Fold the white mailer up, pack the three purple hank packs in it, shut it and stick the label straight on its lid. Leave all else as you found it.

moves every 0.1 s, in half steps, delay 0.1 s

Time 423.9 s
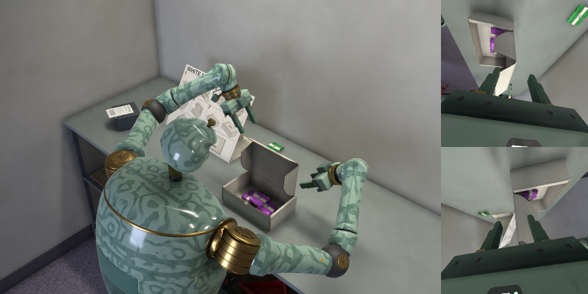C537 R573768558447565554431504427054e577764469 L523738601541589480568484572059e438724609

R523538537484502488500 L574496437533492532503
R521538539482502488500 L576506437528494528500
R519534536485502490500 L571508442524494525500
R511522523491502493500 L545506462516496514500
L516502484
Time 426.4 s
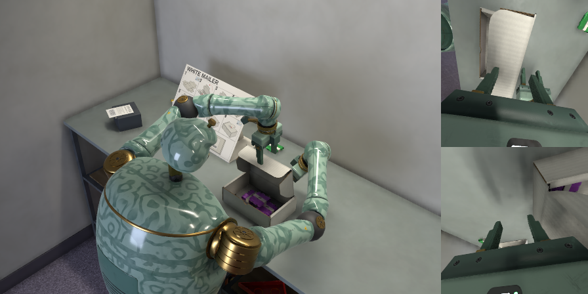C537 R560793586468590531430500428054e562759500 L535755574506600506570492571064e465713594

R466512521 L465548464493500507500
R472506514 L469552468495500507500
R476504505 L472554472495500507500
R482502500 L474554473495500505500
L484548484
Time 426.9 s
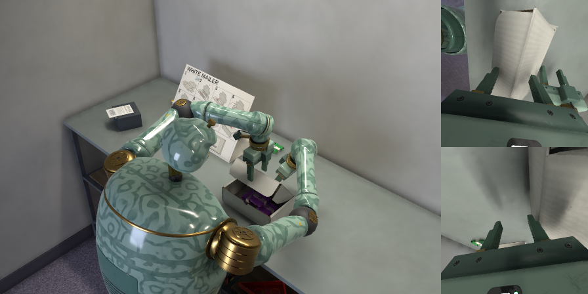C537 R553795589470591530430500428054e559760503 L527768565500600500570500572064e463720597

R496500499 L493544495502502500500
R500500498 L502542502505500495500
R500500498498500500503 L505542505511500490497
L503540504518500483509
R498500498500500500500 L498536500523500479500e489528510
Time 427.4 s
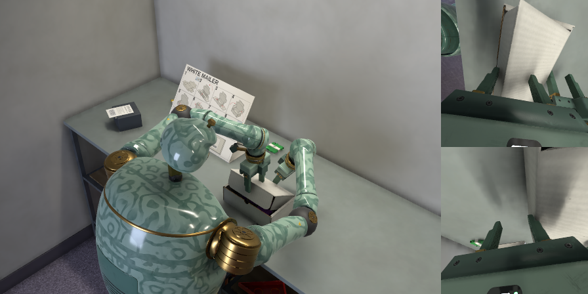C537 R552795589470591529430500429055e559760504 L527779565507600507570490571065e462727599

L493528493527500474500
L488520489527500474500
L493510493518500481500
L498502498
L500500500
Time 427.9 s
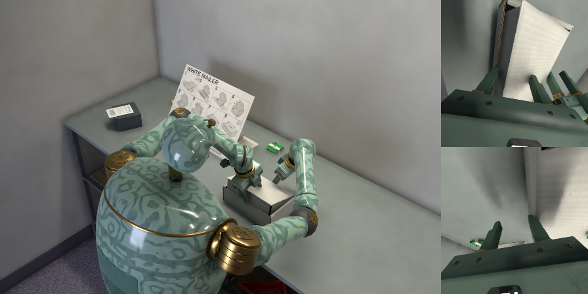C537 R552795589470591530430500429056e559760503 L525784563523595523566467568064e460730600

hold
L500500500500502502497
L500500498493500509509
L498502498484500516500
L497506496479500521500
L496510497477500521500
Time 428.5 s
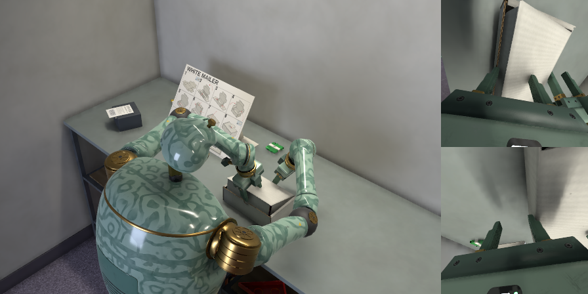C537 R552795589470591530430500429056e559760503 L525784563516597516568477569063e461730600

L496512497477500521500
L496514497479500521500
L497516496480500519500
L498518498484500516500
L498514498489500510500
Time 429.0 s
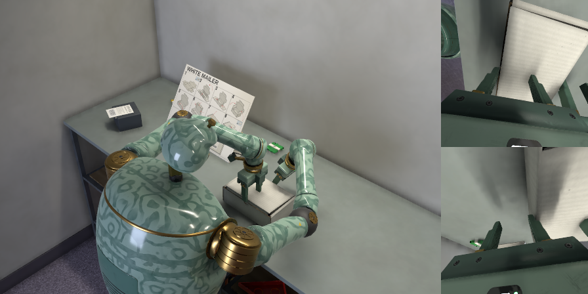C537 R552795589470591530430500429056e559760503 L524787562498600498570503571063e463733598

hold
hold
hold
R514480500 L500476500502500500500
R528460496498500498500 L500448500
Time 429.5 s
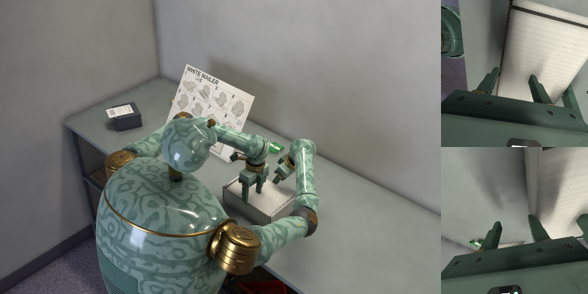C537 R553794589470591530430500429056e560760503 L524787562496600496570506571063e463732598

R533442488495500495500 L500430498504500497500
R529436478493500493500 L498436498
R523426477493500493500 L498458498
R517416479493500493500
R510408487
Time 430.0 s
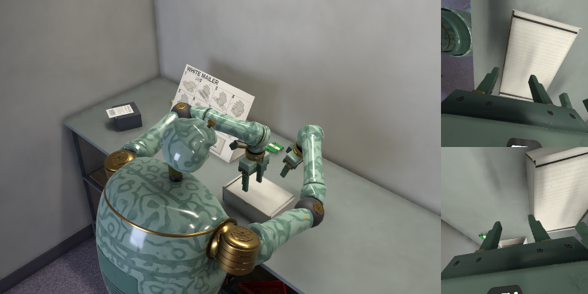C537 R561776585475594525430500429056e564747504 L524774562497600497570504571063e462723598

R505408491498500498500
R499440496
R498476498
L500500500
hold
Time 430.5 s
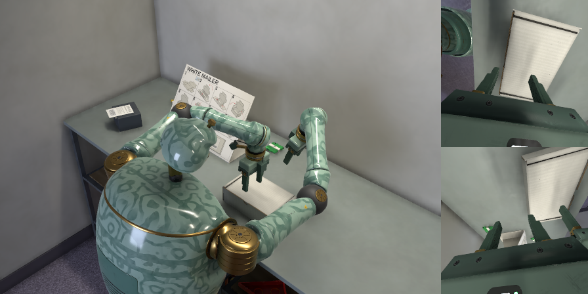C537 R561763584475594524430500429056e564738505 L524774562497600497570504571063e462723598

hold
hold
L498498500
R498500500
hold
R498500498 L498498498
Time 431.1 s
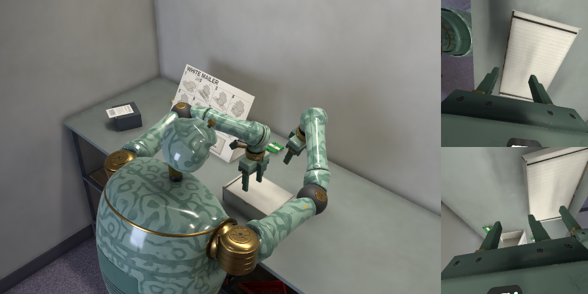C537 R561763584475594524430500429056e564739505 L524774562497600497570504571063e462723598

hold
hold
B500504504
B501516514
B502532528
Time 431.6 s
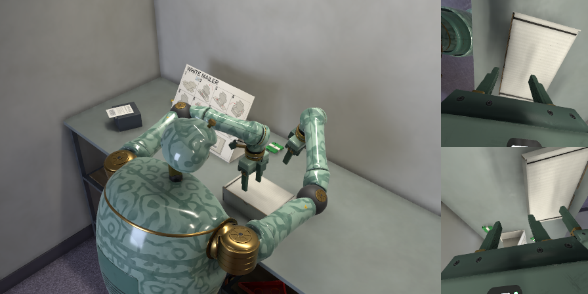C537 R560763585475594524430500428056e564739506 L523774563497600497570504572063e461723598

L493500507500500498500 B503546540
B503553546
L496498501 B502552546
B502546540
B502533529
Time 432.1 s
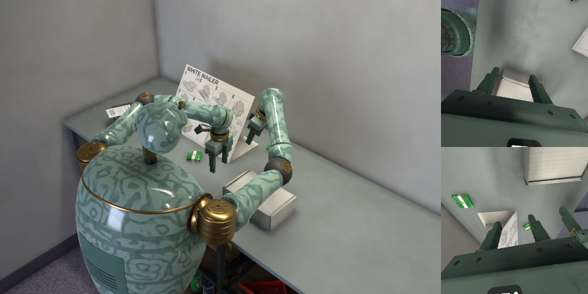C537 R520763621472594519443500418056e537739543 L487774593498600497557504582063e421723618

B501517515
B502511510
B505519517
B509534530
B511546542
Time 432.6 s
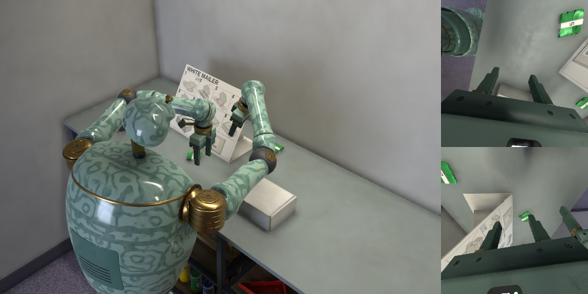C537 R504763634470594518449500414056e525739559 L473774604497600497551504586063e403723625

B513552547
B513550545
B511542537
B507529526
B503514512
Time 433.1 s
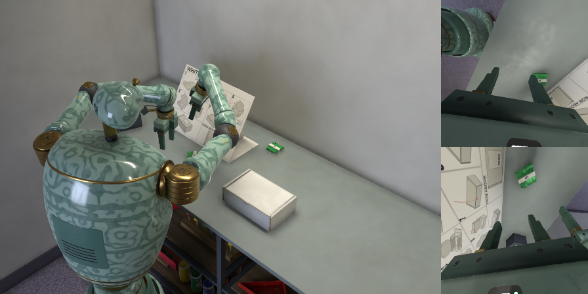C537 R464764662469594513462500408056e498739589 L438774628499600496538504592063e368723637

B503507507
B506511511
B510521521
B514529529
B517534534
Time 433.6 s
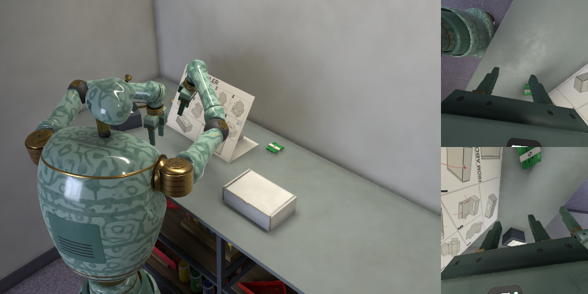C537 R453763669467594512466500406056e491739597 L428774634498600497534504594063e359723640

B518537536
B517537536
B516533533
B513528528
B510521521
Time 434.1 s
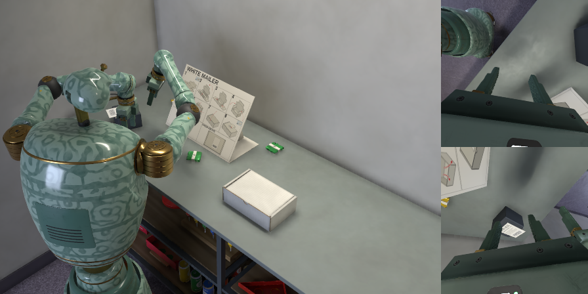C537 R415763691467594507479500402056e461739626 L396774652499600496521504598063e325723649

B506512512
hold
hold
hold
hold
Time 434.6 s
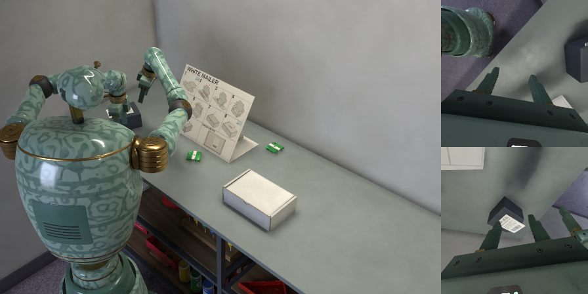C537 R410763693466594506481500402056e457739629 L391774654499600496519504598063e320723650

hold
hold
hold
L481500527516514486497
L463500553530530470493
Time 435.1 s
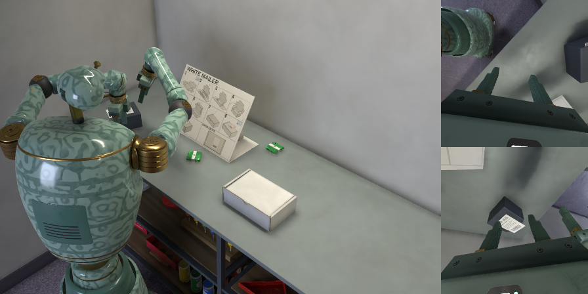C537 R410763693466594506481500402056e457739629 L390774656503600500523499597060e317724650

L450500565537536463500
L452498565537536463496
L458496562537536463500
L458496562537536463497
L456496560537536463500
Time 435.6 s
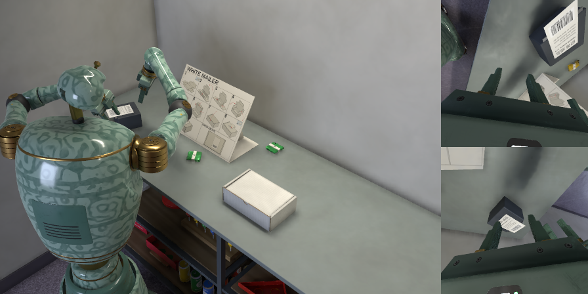C537 R410763693466594506481500402056e457739629 L380773672537590523543461581049e294741645

L454494561537536463496
L455492558539536460500
L455492558539538460496
L453492557539536462500
L453492557537536463496
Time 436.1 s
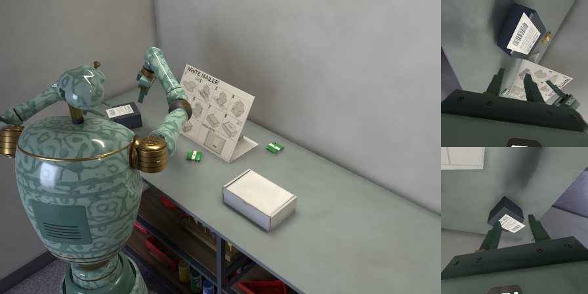C537 R410763693466594506481500402056e457739629 L366772689576558531544420542041e272761627

L453490555537536463500
L456490550537534463500
L472492530525520474500
L491496509511508490500
hold
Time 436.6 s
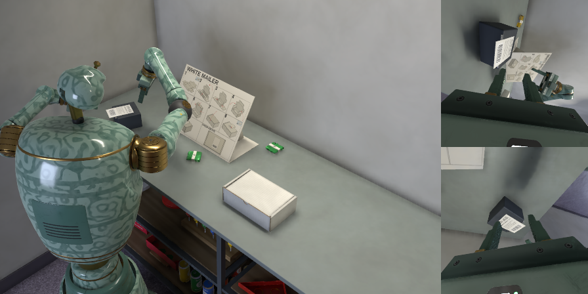C537 R410763693466594506481500402056e457739629 L357770700593530522528405513037e275770624

L504498497
L502506500
L502534502
L504562503
L511568507
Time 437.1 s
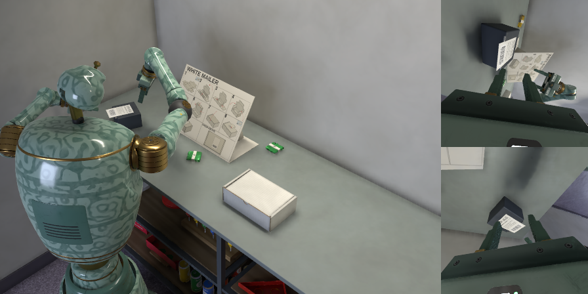C537 R410763693466594506481500402056e457739629 L358776700593530522528405512037e277773623

L519560509
L528538512
L534518514
L534504514
L528502510500498500500
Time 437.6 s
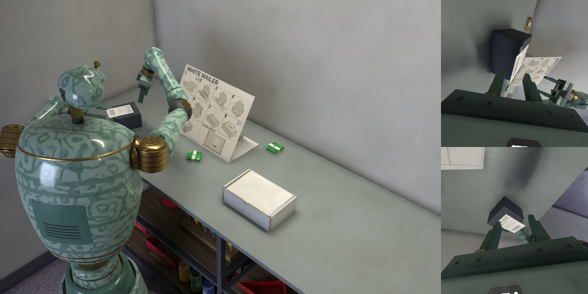C537 R410763693466594506481500402056e457739629 L365786704593530522528405512037e285778626

L515498506
hold
hold
L500500498500500500462
hold
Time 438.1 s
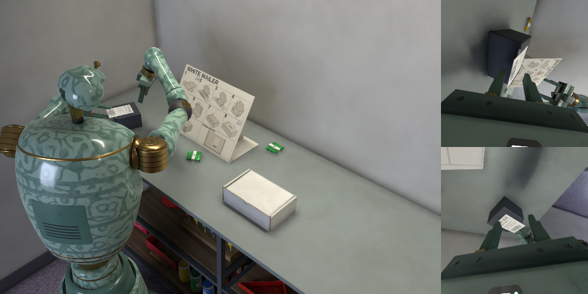C537 R410763693466594506481500402056e457739629 L367786705592530523528405513037e286778626

hold
hold
hold
hold
L500490500
L502476500
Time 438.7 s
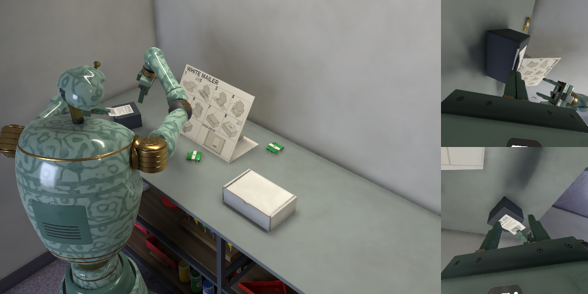C537 R410763693466594506481500402056e457739629 L367785705593529523527405512000e286778626

L504460501
L504456503
L506448503
L508442503
L508434503
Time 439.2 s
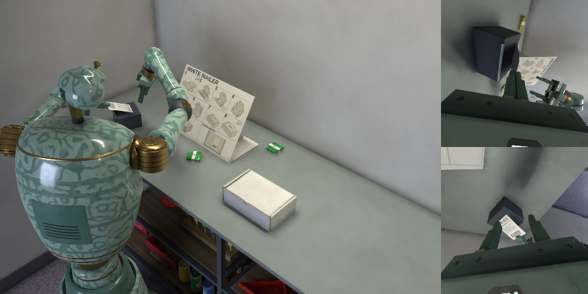C537 R410763693466594506481500402056e457739629 L368776705593530523528405513000e286774629

L506434501
L504456499
hold
hold
hold
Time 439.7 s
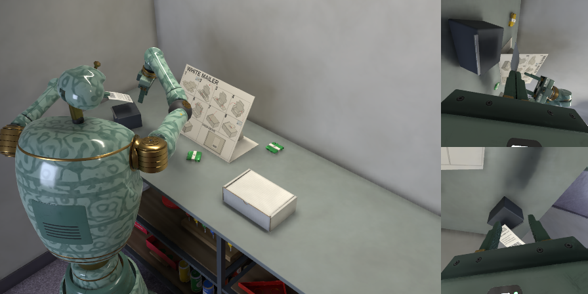C537 R410763693466594506481500402056e457739629 L370764706592530523528405513000e286769633

B499498500
B495493498
B489486496
B482479494
B477471493
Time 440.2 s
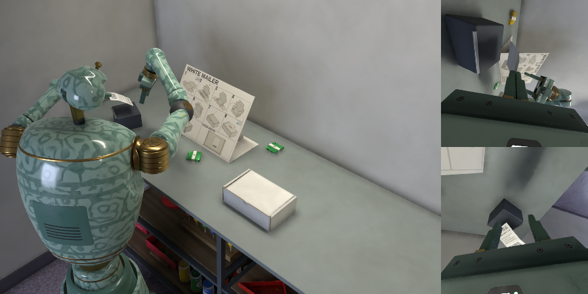C537 R414764690466594506481500402056e462739623 L374764703593530522528405513000e291769628

B473465492
B469461490
B465457489
B463454488
B463453488
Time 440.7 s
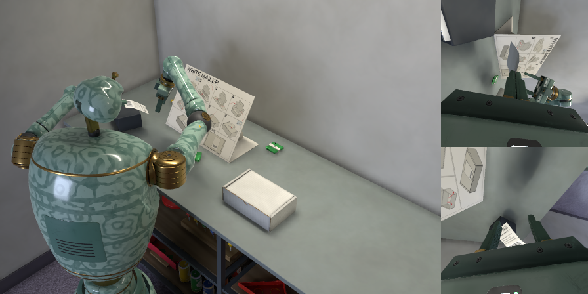C537 R436763669467594508477500403056e483739600 L397764683593530519528405512000e312769611

B463454488
B464455488
B465457489
B469461490
B473466491
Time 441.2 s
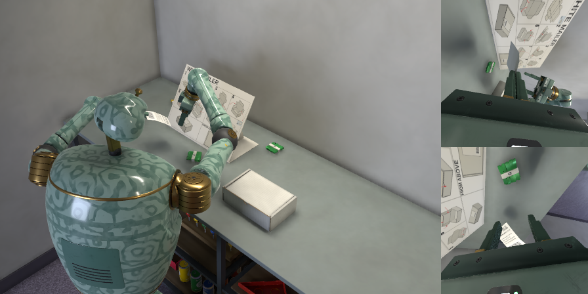C537 R460763646467594509473500404056e502739578 L421764662594530515529405510000e331769596

B478472493
B483479495
B489486496
hold
B497495499
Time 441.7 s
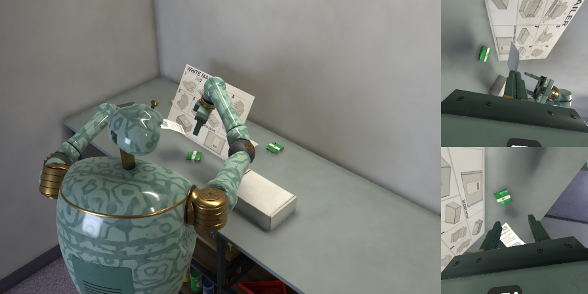C537 R475763630467594510471500404056e515739562 L436764647594530513529405510000e345769584

B494490498
B489482496
B483474494
B479467492
B475461491
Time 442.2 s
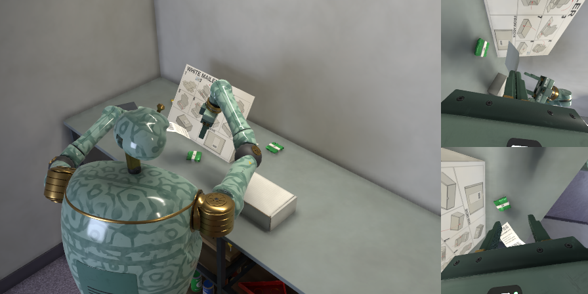C537 R483763623467594510470500405056e524739551 L445764640595530511529405509000e355769576

B472457490
B470453489
B469451488
B468450488
B468450488
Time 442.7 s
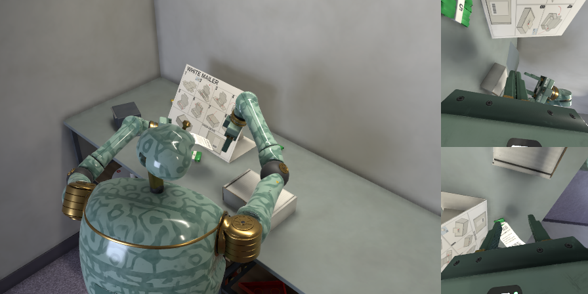C537 R508763599468594512466500406056e546739526 L470764618595530508530405508000e378769557

B469452489
B471455490
B474460491
B478466492
B482472493
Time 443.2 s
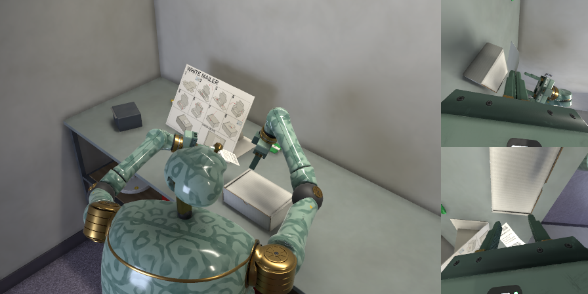C537 R529763576468594513463500407056e563739505 L492764597595530505530405507000e395769541

B487479495
B492487497
hold
hold
R502504500500502498472 L502500498500498500500 B500500500
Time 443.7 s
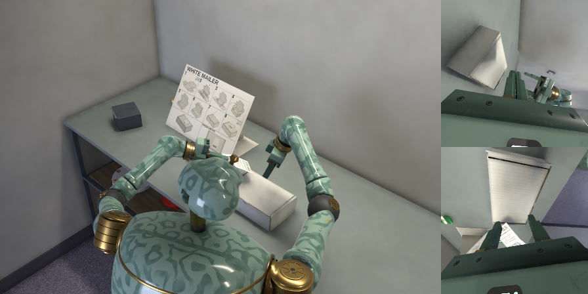C537 R538763566468594513461500408056e571739494 L502764587595530503530405507000e404769533

R530520486497516494500 L529502474500482502500
R561540474495532491500 L559506446500466502500
R574550468492540489472 L572504432500460500500
R571550470492540489500 L569504430502462498500
R567548473492538489500 L566502433502462498500e559564476
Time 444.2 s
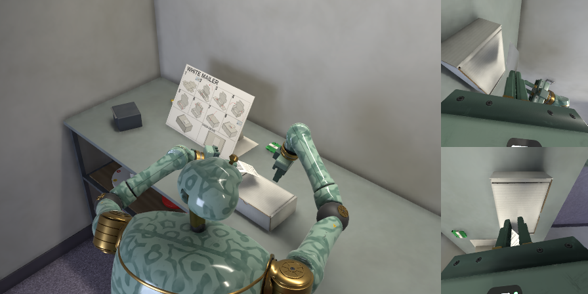C537 R550772561478596515441500419000e582744487 L513765577592531524529405514000e403772531

R546532480495526493500 L573504428502456500500e605594458
R521512491 L575504427500450500500e637596441
R504500497498502498500 L552498449500460498500e606562451
L519496479
R496498501500500500500
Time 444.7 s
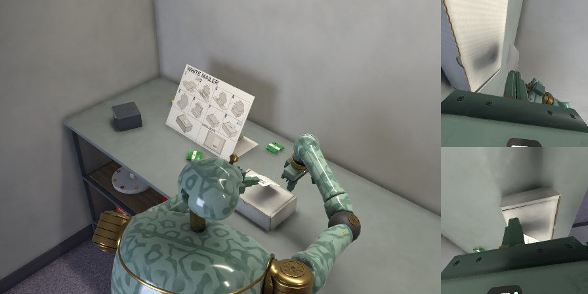C537 R558777558485598514430500429000e585746485 L529766560579530554521405522000e426790520

L498502502
hold
hold
hold
R500498500 L500500500
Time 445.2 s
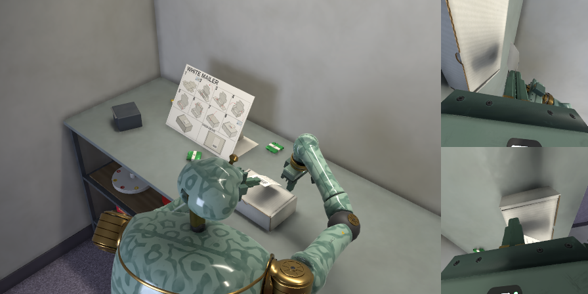C537 R558777558485598515430500429000e585746484 L529767561578531554522405522000e426790520

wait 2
R500498498
hold
R498500502500500498500 L500506500
R491502509497500496500 L502526502
R482504517495500495500 L502542502
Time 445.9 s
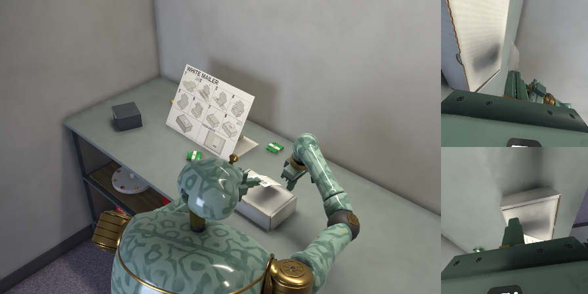C537 R558778559486598514430500429000e585746485 L529768561578531554522405522000e426790520

R479508521493500493500 L498546500
R475510524493500493500 L494542497
R470514528493500493500 L491538491
R466518533493500491500 L490534489
R462520535493502491500 L492532489
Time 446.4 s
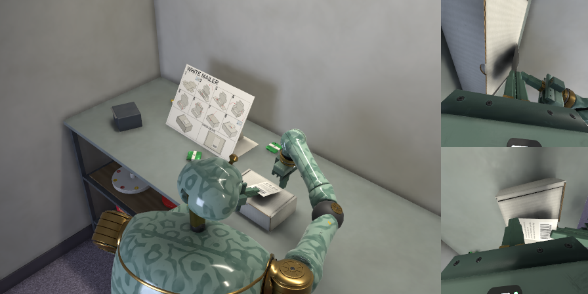C537 R551781566492599506430499429000e571742494 L528780560578531554522405522000e422794515

R464520533493502491500 L493526493
R471520526495500491500 L496512497
R479524521495500493500
R486524516497500494500
R489522510497500496500
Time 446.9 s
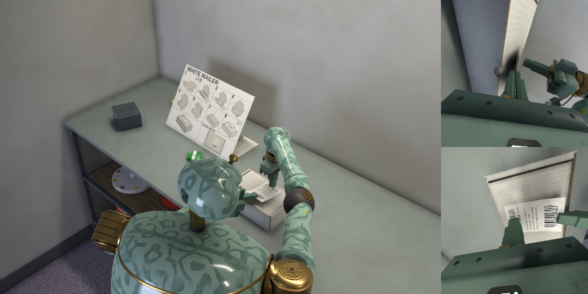C537 R544788573499600500430499429000e551737501 L527784559578531554522405522000e420796513

R495520505
R498516502
hold
hold
hold
